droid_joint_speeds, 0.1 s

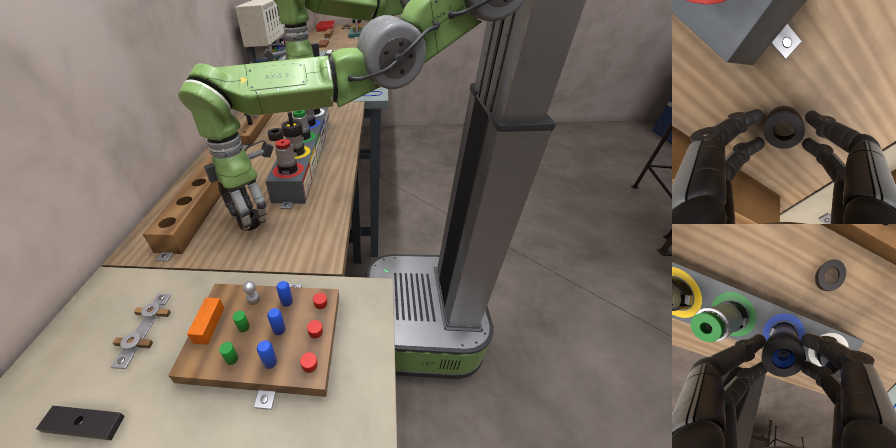R joints -18 -49 96 55 135 128 -140, 392 -94 995, 0 1 -100, 39 -92 -1, 39, tips 19 -27 146, 18 27 146, -18 28 146, -18 -28 146. L joints 14 -20 68 42 36 -110 -26, 467 294 887, 0 0 -100, -67 74 0, 45, tips 19 31 146, 18 -31 146, -18 -31 146, -18 31 147. Torso joints 830. Base. Camera 191 822 1304, 12 -76 -64, -99 -10 -7

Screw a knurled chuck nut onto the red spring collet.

[0.00, 0.08, -0.17, 0.17, -0.07, 0.12, 0.92, 0.75, 0.000, 0.021, 0.000, 0.000, -0.021, 0.000, 0.000, -0.018, 0.000, 0.000, 0.018, 0.000, 0.00, 0.01, -0.06, 0.00, -0.04, 0.09, -0.05, 0.74, 0.000, 0.000, 0.000, 0.000, 0.010, 0.000, 0.000, -0.010, 0.000, 0.000, -0.010, 0.000, 0.001, 0.000, 0.000, 0.00]
